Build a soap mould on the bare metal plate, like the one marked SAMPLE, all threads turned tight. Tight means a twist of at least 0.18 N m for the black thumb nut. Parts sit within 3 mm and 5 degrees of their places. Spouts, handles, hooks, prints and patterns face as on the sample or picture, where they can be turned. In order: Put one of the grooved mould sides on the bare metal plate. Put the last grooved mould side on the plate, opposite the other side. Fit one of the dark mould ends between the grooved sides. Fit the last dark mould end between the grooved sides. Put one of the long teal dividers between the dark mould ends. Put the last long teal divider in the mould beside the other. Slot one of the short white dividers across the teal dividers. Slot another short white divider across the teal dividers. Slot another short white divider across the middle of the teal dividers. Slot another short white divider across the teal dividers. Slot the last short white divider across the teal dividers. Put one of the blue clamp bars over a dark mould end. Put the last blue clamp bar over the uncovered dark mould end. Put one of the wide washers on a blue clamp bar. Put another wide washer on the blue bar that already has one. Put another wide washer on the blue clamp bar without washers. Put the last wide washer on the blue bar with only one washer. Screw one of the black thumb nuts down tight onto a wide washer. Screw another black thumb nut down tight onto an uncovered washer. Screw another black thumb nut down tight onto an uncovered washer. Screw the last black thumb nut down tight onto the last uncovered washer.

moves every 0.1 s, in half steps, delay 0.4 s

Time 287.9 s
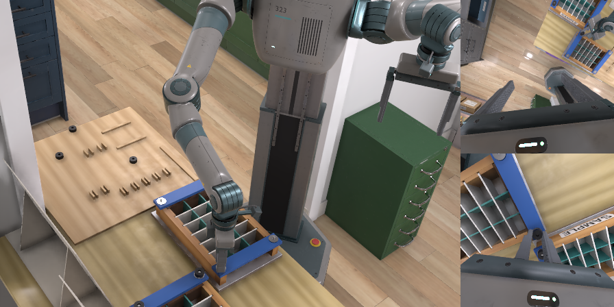C541 R517847533500600500508500400025e484756609 L621722542500600500404500529128e685668598

R503496506500652500500e510508499
R503498506500652500500
R504498505500652500500
R502498504500652500500
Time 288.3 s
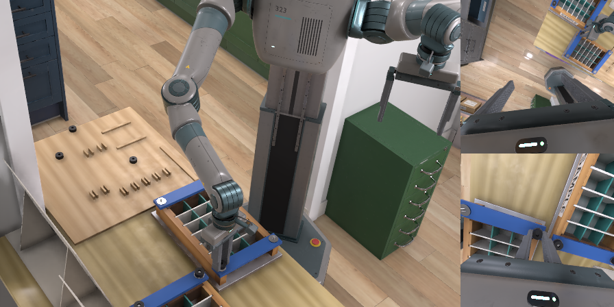C541 R517847534500600500424500435025e483758610 L621722542500600500404500529128e685668598

R502496504500654500500e517510498
R503496502500656500500
R503496502500658500500
R502496501500660500500e523510497
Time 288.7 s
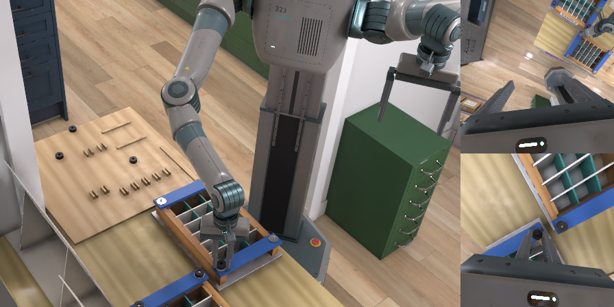C541 R517847534500600500401500512025e483759610 L621722542500600500404500529128e685668598

R502496501500642500500
R501496503500598500500
hold
hold
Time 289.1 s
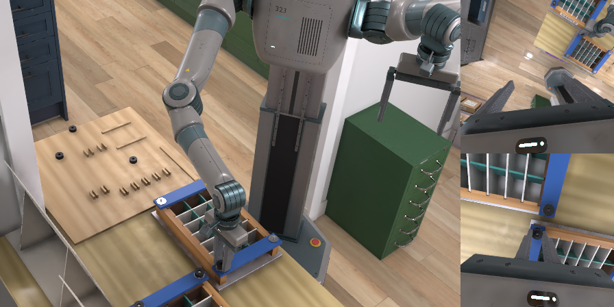C541 R518847533499600500444500583025e485761611 L621722542500600500404500529128e685668598

hold
hold
R500496504498452499510
R499496506498404499500e499490495
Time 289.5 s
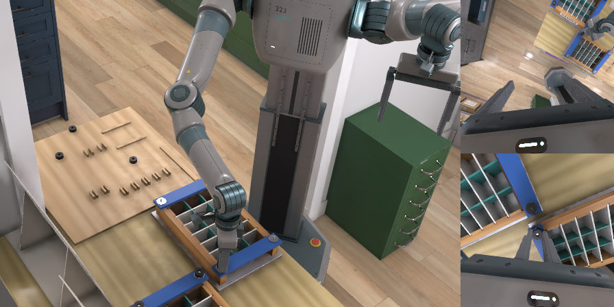C541 R518847533499600500492500600025e486763611 L621722542500600500404500529128e685668598

R499496506498366499500
R494498506500352500500
R495498504500348500500
R494498499500350500500
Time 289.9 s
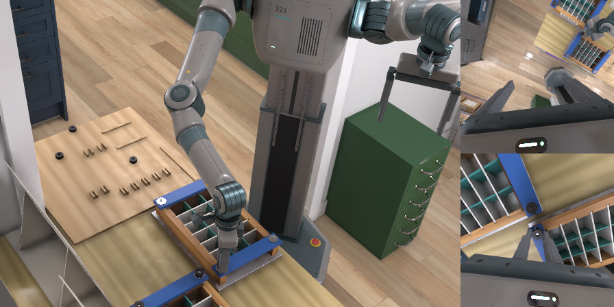C541 R518847533499600500491500600030e486763611 L621722542500600500404500529128e685668598

R496498500500350500500e511484488
R497498501500348500500
R498498503500346500500
R498496503500346500500
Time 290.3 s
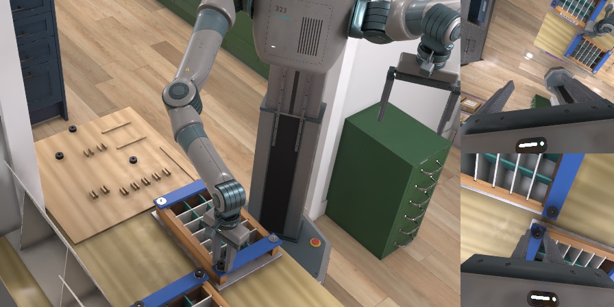C541 R518847533500600499418500558035e484761611 L621722542500600500404500529128e685668598

R498496503500346500500
R498498503500344500500e514490492
R498498503500344500500
R498498503500344500500
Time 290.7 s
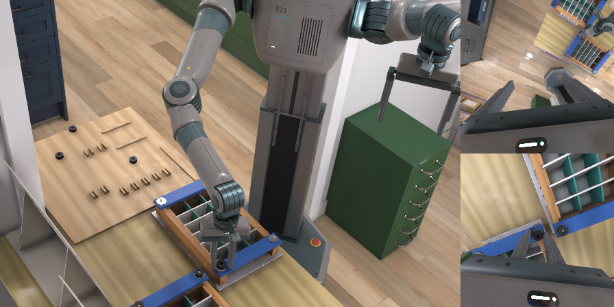C541 R518847533500600500402500478035e484759610 L621722542500600500404500529128e685668598

R500496504500344500500
R498496503500346500500e512492495
R498498503498346499500
R498498503498346499500
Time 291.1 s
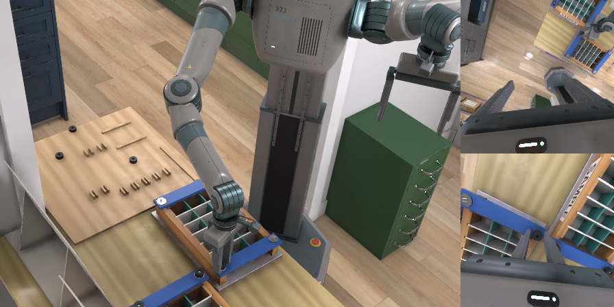C541 R517847533501600500452501412035e484757609 L621722542500600500404500529128e685668598

R498498503498360499500
R498498503500438500500e512496495
R498498503500530500483
R500498504500604500500
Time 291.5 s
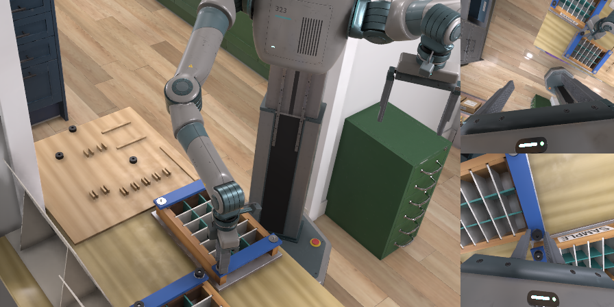C541 R518847533500600501534501406035e485756609 L621722542500600500404500529128e685668598

R500498504500640500500
R500498504500650500500e510504499
R501498503500654500492
R501498503500654500500
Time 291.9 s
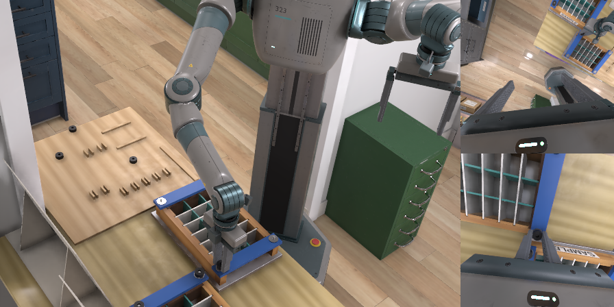C541 R517847533500600501565500424025e485756609 L621722542500600500404500529128e685668598

R501498503500656500500
R501498503500656500500
R501498503500656500500e511508501
R501498503500656500500
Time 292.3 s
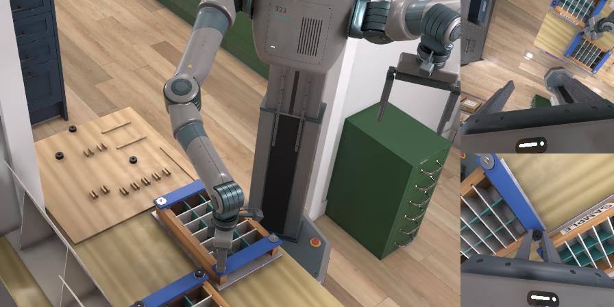C541 R517847533500600500482500402025e484756609 L621722542500600500404500529128e685668598

R501498503500654500500
R501498503500654500500
R501498503500654500500e511506501
R499498502500656500500
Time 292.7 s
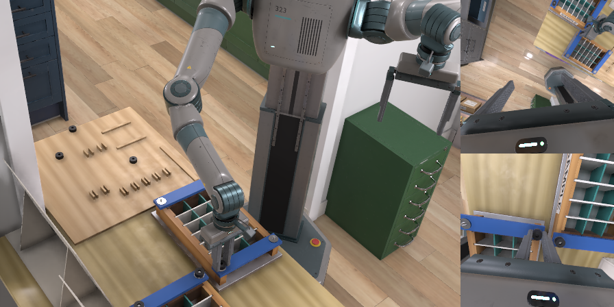C541 R517847533500600500414500449025e485758610 L621722542500600500404500529128e685668598

R499498502500656500500
R499498502499656502500
R499498502499656502500
R499498502499644502500e513508501
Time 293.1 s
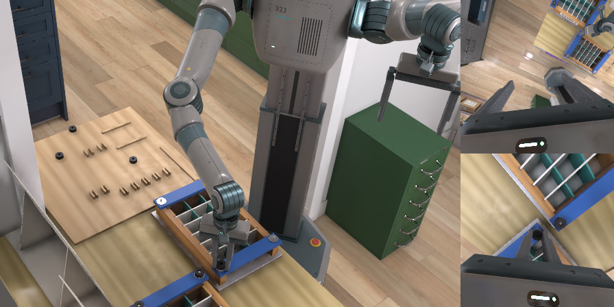C541 R517847533500600500405500530025e485760610 L621722542500600500404500529128e685668598

R499498502500604500500
hold
hold
hold
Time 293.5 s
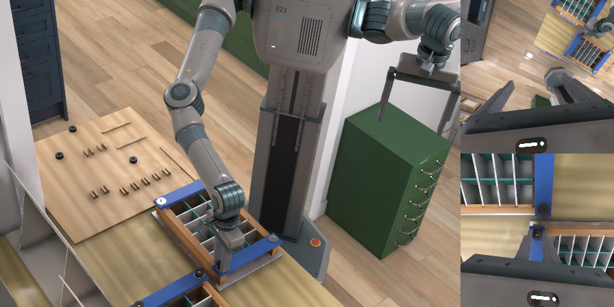C541 R517847533500600500460500592025e485761611 L621722542500600500404500529128e685668598

hold
R498496503500492500510
R498496503500452500500
R498496503500406500500
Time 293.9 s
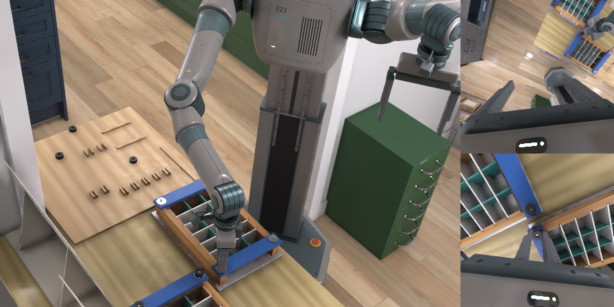C541 R517847533500600500494500600025e486762611 L621722542500600500404500529128e685668598

R500498504498370499500
R499498506498354499500e501490494
R497498505500348500500
R498496503500346500500
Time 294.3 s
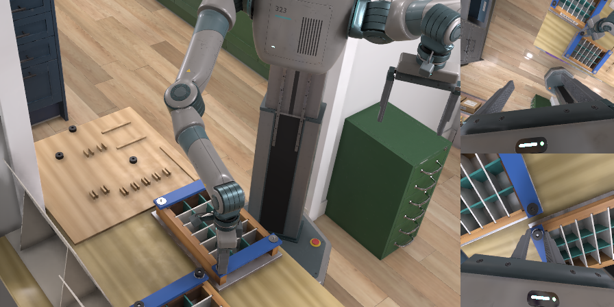C541 R517847533500600500482500598035e486762611 L621722542500600500404500529128e685668598

R498498503500346500500
R500498504500344500500e508488493
R498498503500344500500
R498496503500344500500
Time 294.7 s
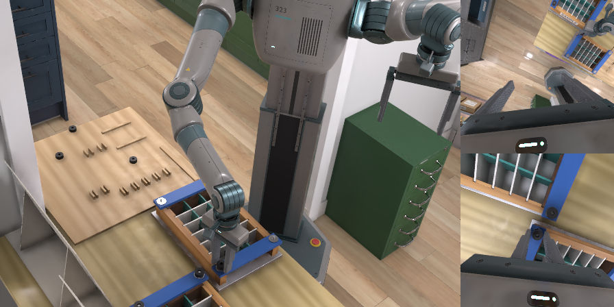C541 R517847533500600500418500557035e484761610 L621722542500600500404500529128e685668598

R498496503500346500500
R500498504500346500500e510490494
R500498504500346500500
R500498504500344500500
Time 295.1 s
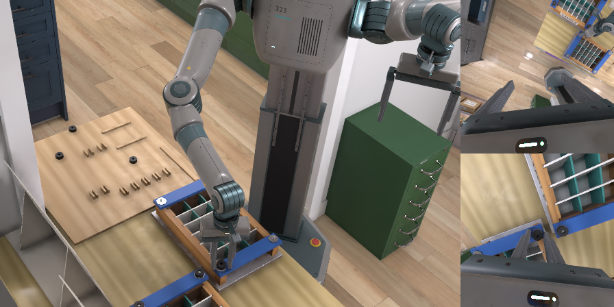C541 R517847533500600500403500476035e484759610 L621722542500600500404500529128e685668598

R498496503500344500500
R498498503500344500500
R498498503500346500500e510492494
R498498503501346498500
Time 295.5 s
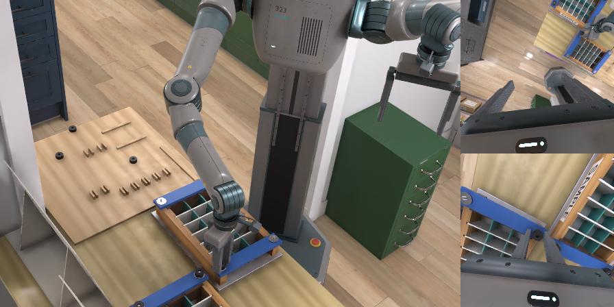C541 R517847533500600500453500412035e485757609 L621722542500600500404500529128e685668598

R499496502499366497500
R498496503498448499500
R500498504498538499483e505502499
R500498504500610500500
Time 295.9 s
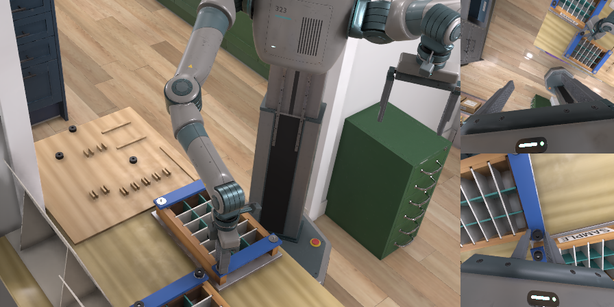C541 R517847533500600501536501407035e485757609 L621722542500600500404500529128e685668598

R500498504500640500500
R500498504500652500500
R500498504500654500492e513510498
R500498504500656500500
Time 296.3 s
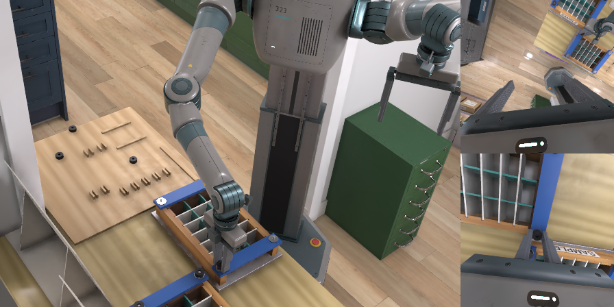C541 R517847533500600500558500418025e484756609 L621722542500600500404500529128e685668598

R500498504500656500500
R500498504500656500500e512506500
R500498504500654500500
R500498504500654500500
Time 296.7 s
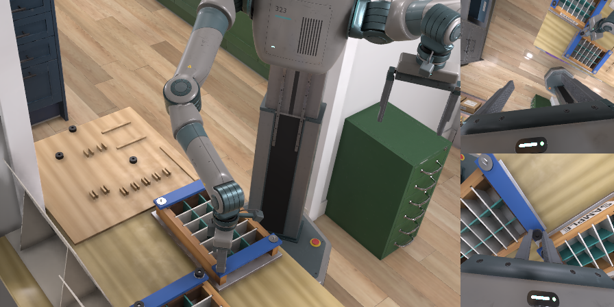C541 R517847533500600500480500402025e484757609 L621722542500600500404500529128e685668598

R500498504500654500500
R500498504500656500500e512510500
R500498504500656500500
R500498504500656500500
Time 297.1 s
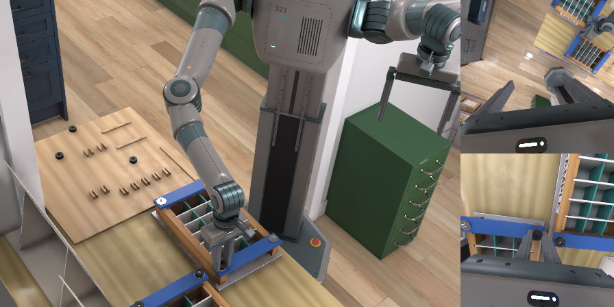C541 R517847533500600500413500451025e484758610 L621722542500600500404500529128e685668598

R500498504500656500500e513510501
R500498504500656500500
R500498504500654500500
R500498504500640500500
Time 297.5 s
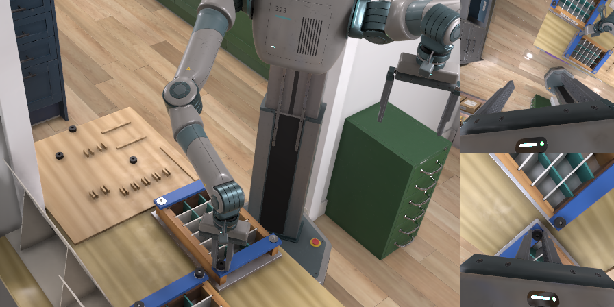C541 R517847533500600500403500523025e484760610 L621722542500600500404500529128e685668598

R500498504500598500500e514504496
R500498504500554500500
hold
hold
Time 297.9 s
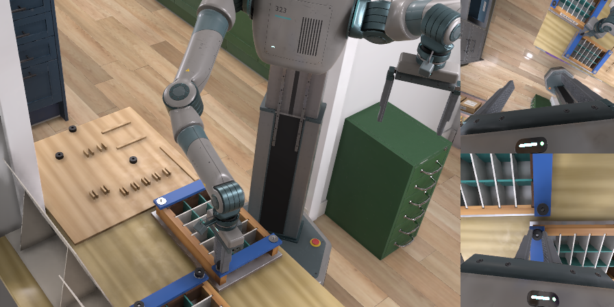C541 R517847533500600500462500593025e485761611 L621722542500600500404500529128e685668598

hold
hold
R500498504500452500510
R500498504500406500500
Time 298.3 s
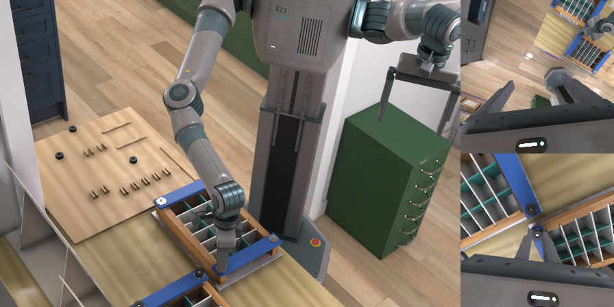C541 R517847533500600499494501600025e485762611 L621722542500600500404500529128e685668598

R498498503500366500500
R496496502500352500500
R496496502500348500500e510486490
R498498503500346500500
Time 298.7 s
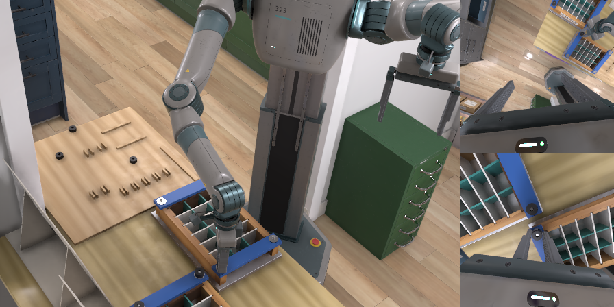C541 R518847533500600499484501599035e485762611 L621722542500600500404500529128e685668598

R498498503500344500500
R500498504500344500500
R501498503500344500500e512486491
R501496503500346500500
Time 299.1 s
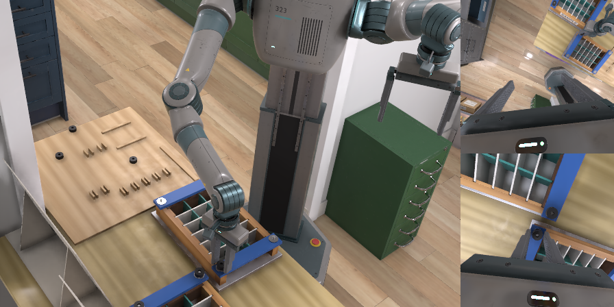C541 R517847533500600499425501566035e484761611 L621722542500600500404500529128e685668598

R499496502500346500500
R498496503500346500500
R497498505500344500500
R497498505500344500500e510492494
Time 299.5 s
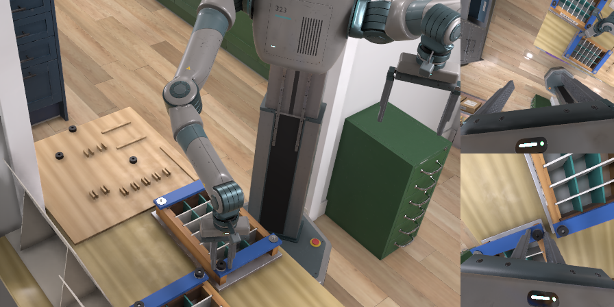C541 R518847533501600500403501476035e484759610 L621722542500600500404500529128e685668598

R498498503500344500500
R498498503498344499500
R501498503498346499500
R498498503498346499500e507492495
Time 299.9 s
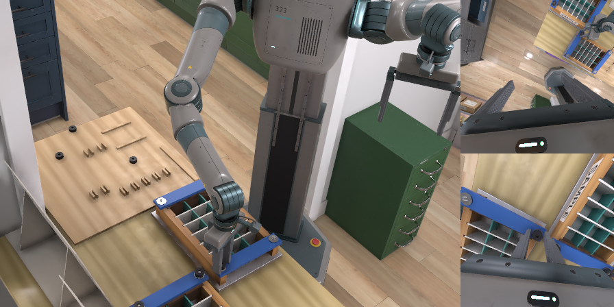C541 R517847533500600500453501411035e485758609 L621722542500600500404500529128e685668598

R498496503500366500500
R498496503500448500500
R500498504500538500483
R500498504500610500500
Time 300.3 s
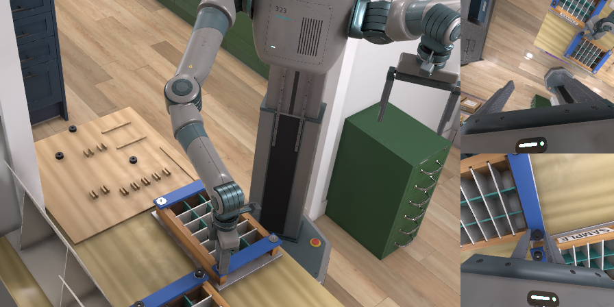C541 R517847533500600501536500407035e485757609 L621722542500600500404500529128e685668598

R500498504500642500500e509506500
R500498504500652500500
R500498504500654500500
R500498504500654500492
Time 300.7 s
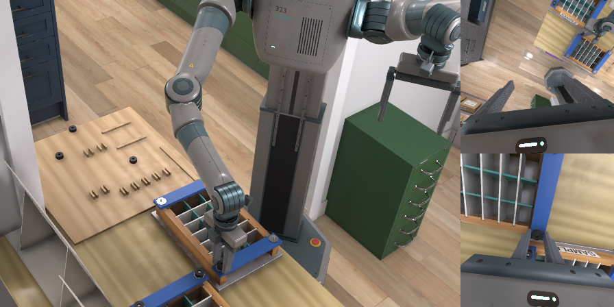C541 R517847533500600501558501418025e485756608 L621722542500600500404500529128e685668598

R500498504500654500500e509508500
R500498504500656500500
R500498504500656500500
R500498504500656500500
